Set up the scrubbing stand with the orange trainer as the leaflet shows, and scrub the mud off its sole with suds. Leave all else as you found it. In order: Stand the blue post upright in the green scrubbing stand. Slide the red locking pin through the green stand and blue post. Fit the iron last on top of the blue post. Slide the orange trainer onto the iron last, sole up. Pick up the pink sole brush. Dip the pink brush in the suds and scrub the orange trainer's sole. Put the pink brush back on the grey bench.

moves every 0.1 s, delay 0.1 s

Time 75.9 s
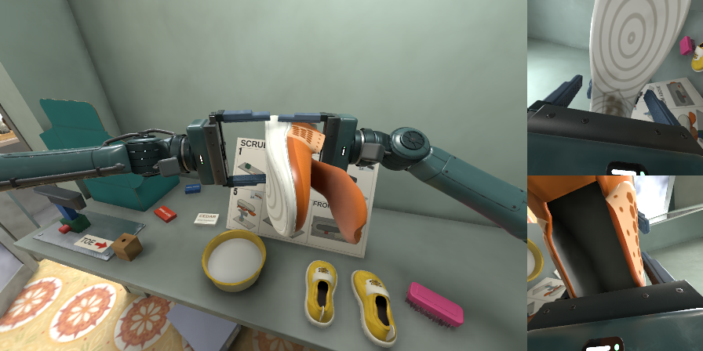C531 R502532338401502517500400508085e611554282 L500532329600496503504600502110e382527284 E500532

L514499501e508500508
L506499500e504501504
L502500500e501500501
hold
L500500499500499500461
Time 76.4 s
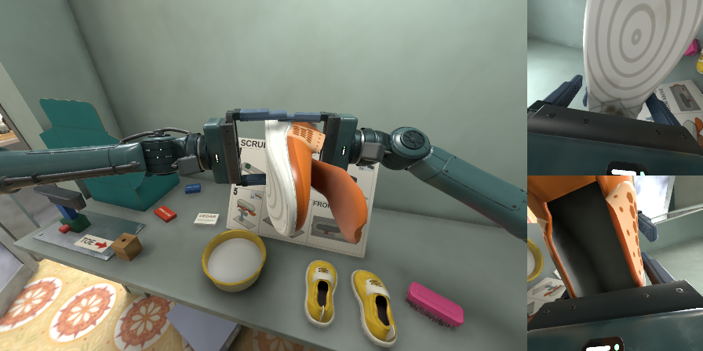C531 R502532338401502517500400508085e611554282 L505532329600496503504600502110e386527288 E500532

hold
hold
hold
hold
L500499500
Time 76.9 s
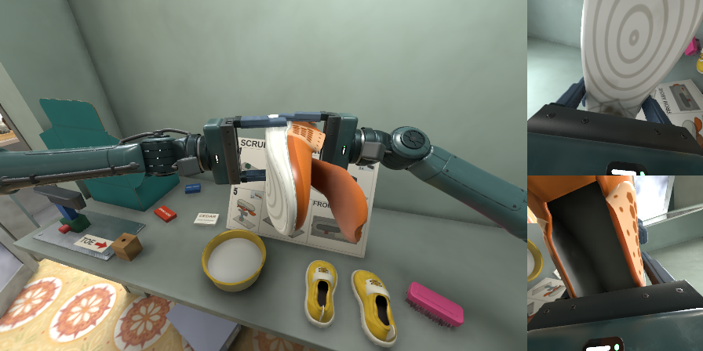C531 R502532338401501517500400508085e611554282 L505532329600496504504600502088e386527288 E500532

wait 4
L500498501
hold
hold
L500498500501500499500
hold
R500499500
hold
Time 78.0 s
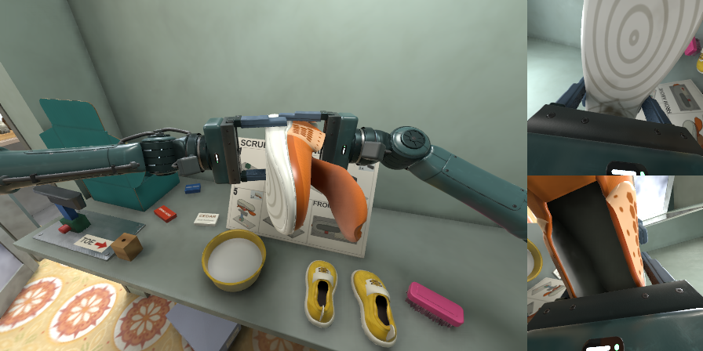C531 R502531338402501517500400508085e611554282 L505532329600496504503600502088e386527288 E500532

R500500500
R500501500499500501500
R500501500500500500525
R500500500500500500500
hold
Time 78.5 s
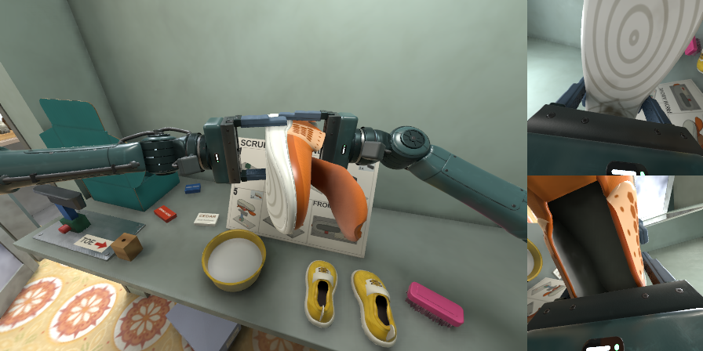C531 R502531338401502517500400508091e611554282 L505531329600496504504600503088e386526288 E500532

R500500500
hold
hold
hold
R506500498
R514501496
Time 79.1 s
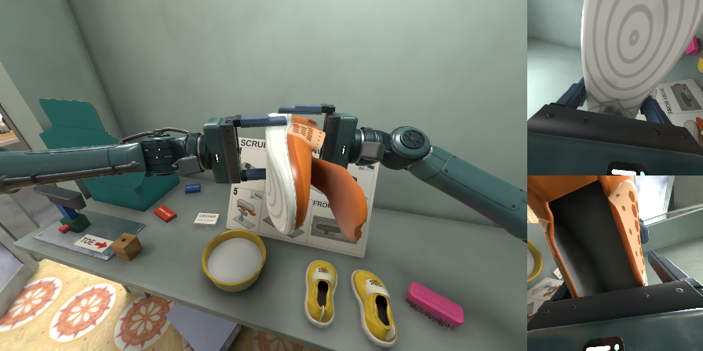C531 R502532338401501517500400508110e611554282 L505531329600496504504600503088e386527288 E500532

R524501494e509509485
R532500494e511511481
R535500494e511512479
R534499494e509513480
R528500495e507508484
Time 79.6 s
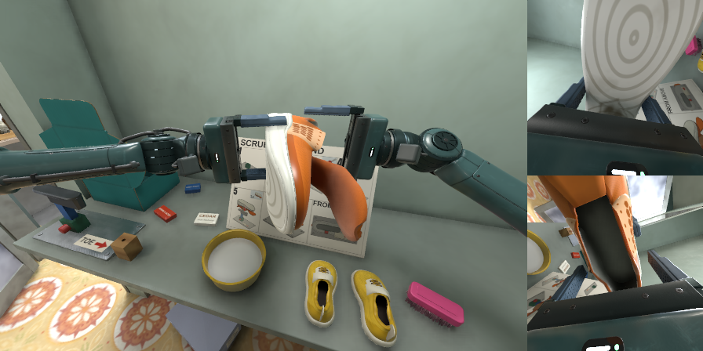C531 R515532336401501517500400508110e616558274 L505531329600496504504600503088e386527288 E500532

R520500497e504506489
R510500498e501504495
R503500499e500502499
Re500501500
hold
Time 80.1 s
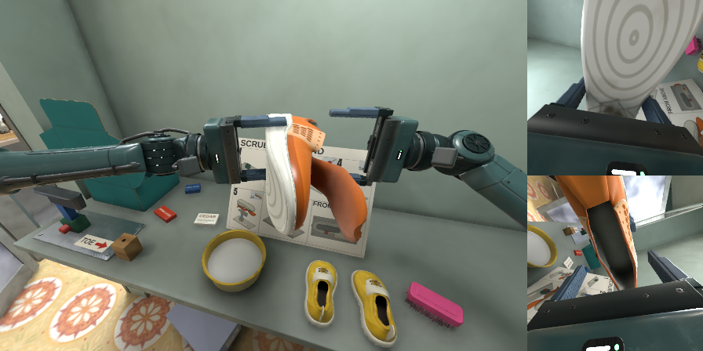C531 R524532334401501517500400508110e618562269 L505531329600496504504600503088e386527288 E500532

R500499500500499499460
R504499499500500499460
R508499498500501499460
R509498497500504496500
R507495498499506493500
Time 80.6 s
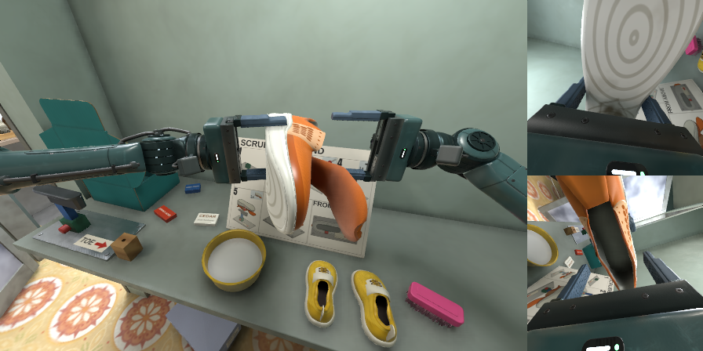C531 R526531334402502517499400508090e619561268 L505531329600496504504600503088e386527288 E500532

R505493498498509490500
R505492497498512487500
R507490496498513486500
R508490496498513485500
R508490496497513485500
